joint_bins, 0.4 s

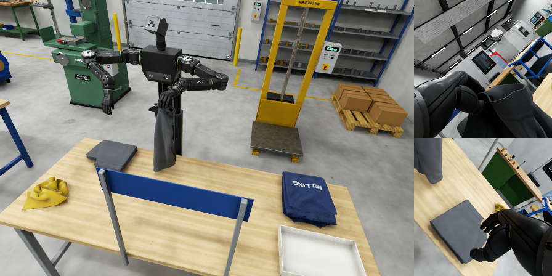R joints 92 65 -106 124 59 -62 59, 459 -220 322, -17 -3 -98, 97 17 -17, 44, tips 13 11 104, 18 67 105, 3 67 105, -11 68 102, -23 69 92. L joints 73 66 -71 118 28 -36 58, 598 201 501, 61 -20 -77, -72 28 -64, 3, tips 11 -35 103, 16 -50 105, 3 -51 105, -10 -45 103, -23 -46 92. Torso joints 941. Base. Camera 1716 659 1155, -80 -13 -58, -21 98 7

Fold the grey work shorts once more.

128 128 128 128 128 128 128 138 128 128 128 128 128 128 128 128 128 128 128 128 128 128 128 119 108 137 129 91 89 155 0 128 128 128 128 128 128 128 128 128 128 128 128 128 128 128 128 128 128 128
